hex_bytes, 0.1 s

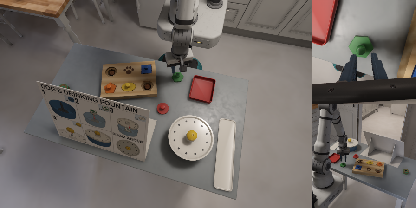R 70 689 443, -1 100 1, -98 0 -19, 27. Base. Camera 761, -4 93 36, 100 5 0

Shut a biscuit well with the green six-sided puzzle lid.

8037ED8148017FD810C20800800800
